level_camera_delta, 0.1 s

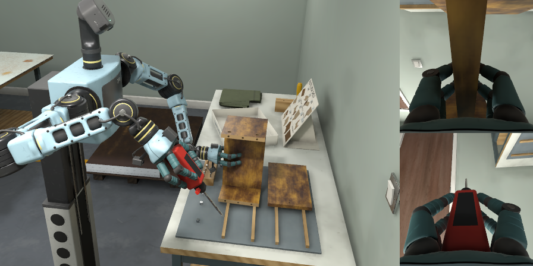R -15 534 852, 72 67 -17, 23 0 97, 35, tips 19 -26 129, 19 25 130, -19 25 130, -19 -25 130. L 180 862 1516, 98 0 -21, 21 0 98, 9, tips 18 12 130, 19 -13 131, -19 -13 131, -19 12 130. Base. Camera 1044, 1 44 90, 100 -1 0

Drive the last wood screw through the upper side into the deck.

R500499500500500500485t500530488i500454469m501456473r501545471 L500501497500500500491t500468478i500545459m500545459r500455459 B500500500
